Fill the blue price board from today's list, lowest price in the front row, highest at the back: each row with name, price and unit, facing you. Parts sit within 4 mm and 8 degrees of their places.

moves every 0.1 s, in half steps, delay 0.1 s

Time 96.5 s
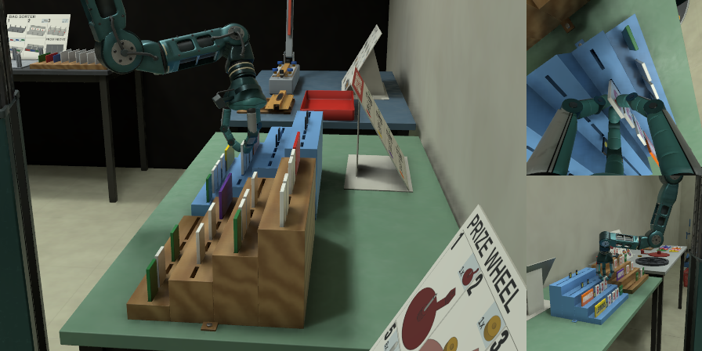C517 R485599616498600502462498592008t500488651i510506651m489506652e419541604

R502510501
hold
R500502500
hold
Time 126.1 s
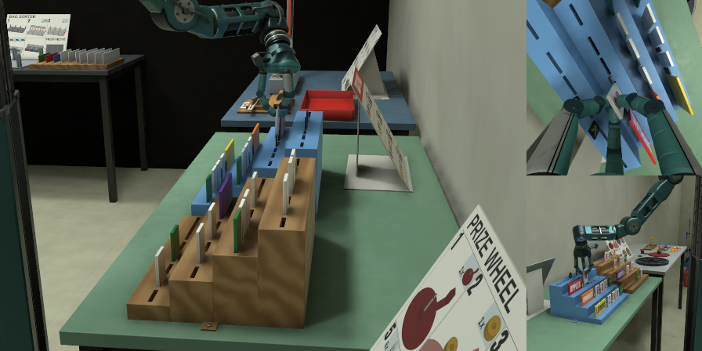C517 R506585641498598482461516591009t500487653i510506651m489507653e447522629

R500506500
hold
hold
hold
R500502500498498495500
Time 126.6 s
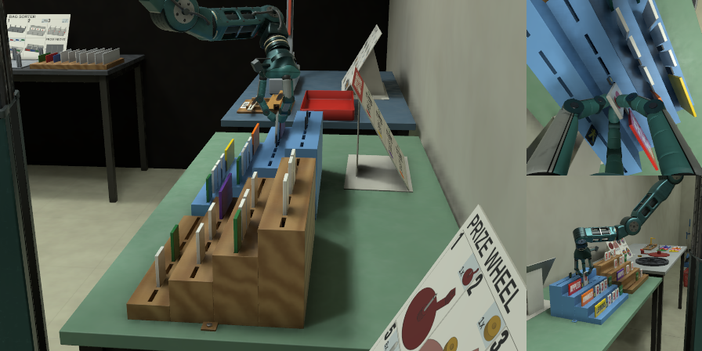C517 R506586641499599483462515591009t500487653i510506651m489507653e447522629

R497504501498496490500
R497506501
R500508500500500496500
R502510501
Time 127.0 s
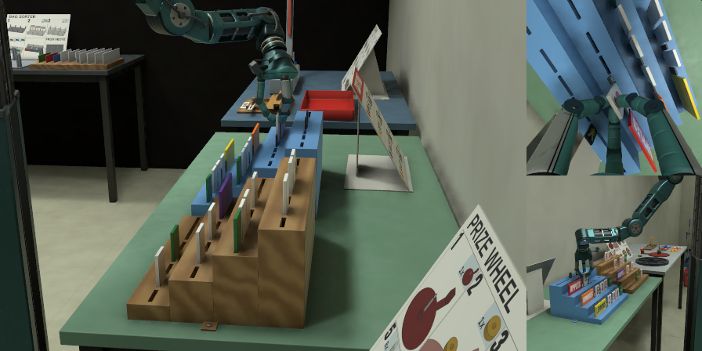C517 R506587641503598483461517590009t500487653i510506651m489507653e444524628

R500512500
hold
hold
hold
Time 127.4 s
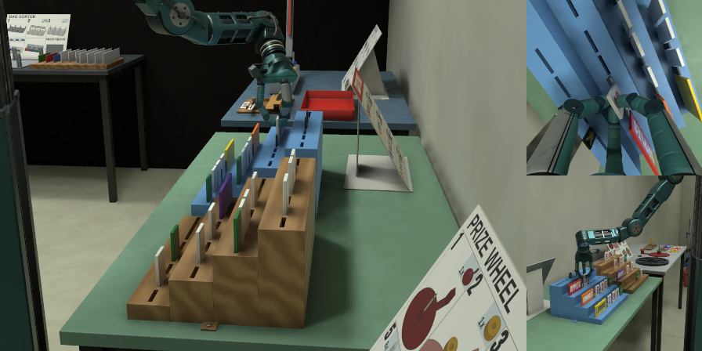C517 R506589641504598482461518590009t500487653i510506651m489507653e444524628

hold
hold
R500508500t500499500i494497497m499500500
R500514500i498499499
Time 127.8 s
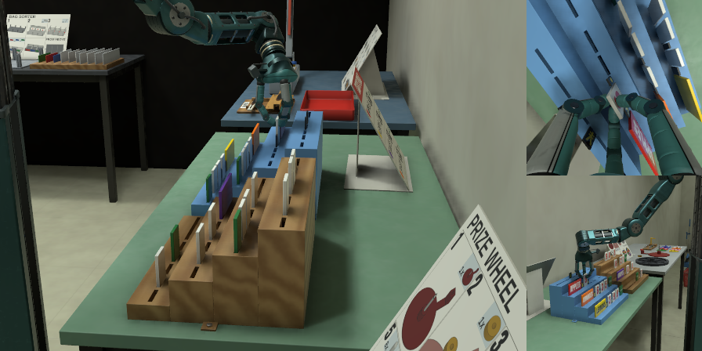C517 R506589641504598482461518590009t500487653i510506651m489507653e444524628

R500514500i501500500
R502508501i501501500
Rt500498500i501501500m499501500
R500498500t500497500i502501500m498501500
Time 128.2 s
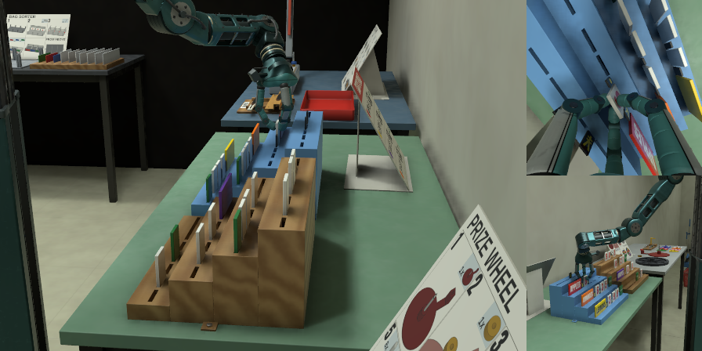C517 R506591641504598482461518590012t500486653i512507651m488507653e445523629

R498486499t500494500i505503500m493504500
R500474496t500491500i510506501m491505500
R502464474i508505501
R502460447i505503501
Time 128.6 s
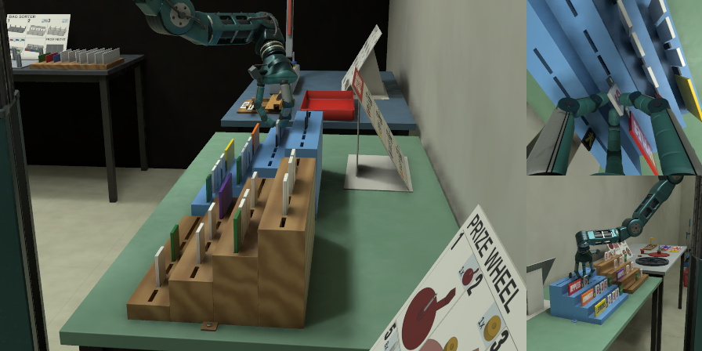C517 R506588641504598483461518590027t500478653i518511652m481511653e444525627

R505462420
R507466403
R507472394502500501500
R506474391
